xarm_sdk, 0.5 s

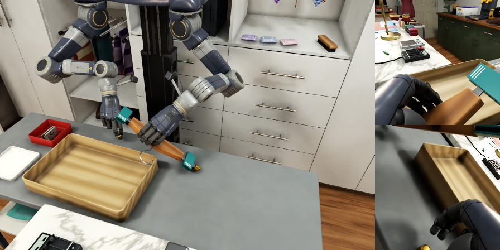R 393 28 49, 0 0 -100, 87 50 0, 32, tips 15 23 124, 23 70 125, 6 70 125, -10 40 66, -22 39 60. L 484 200 143, 2 -63 -77, -98 15 -14, 40, tips 16 -19 124, 22 -73 125, 5 -74 125, -12 -73 122, -28 -69 109. Base. Camera 1142 561 743, -75 -24 -61, -31 95 0
right.set_servo_cartesian([393.1, 28.3, 48.7, 180.0, -0.1, 119.7])
right.set_gripper_position(281)
right.move_thumb(14.9, 23.4, 124.2)
right.move_index(23.4, 70.0, 125.4)
right.move_middle(6.4, 70.4, 125.3)
right.move_ring(-9.5, 40.4, 66.5)
right.move_little(-21.7, 39.0, 60.0)
left.set_servo_cartesian([483.9, 200.1, 143.1, -169.5, -38.2, -105.0])
left.set_gripper_position(354)
left.move_thumb(15.8, -18.6, 124.4)
left.move_index(21.7, -73.1, 125.4)
left.move_middle(4.5, -74.1, 124.7)
left.move_ring(-12.0, -73.0, 121.9)
left.move_little(-27.8, -69.3, 108.9)
base.move(0.0, 0.0, 0.0)

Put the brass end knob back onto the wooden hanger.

right.set_servo_cartesian([393.7, 28.1, 16.5, 179.9, -0.1, 119.6])
right.set_gripper_position(279)
right.move_thumb(15.2, 24.0, 124.6)
right.move_index(23.6, 69.6, 125.5)
right.move_middle(6.4, 70.8, 125.1)
right.move_ring(-9.5, 40.4, 66.6)
right.move_little(-21.5, 39.0, 60.1)
left.set_servo_cartesian([483.9, 200.1, 143.4, -169.5, -38.2, -105.0])
left.set_gripper_position(225)
left.move_thumb(17.7, -57.9, 111.2)
left.move_index(20.3, -53.1, 120.3)
left.move_middle(4.7, -61.3, 120.8)
left.move_ring(-11.6, -67.0, 120.8)
left.move_little(-26.8, -68.3, 108.9)
base.move(-0.1, 0.1, 0.0)
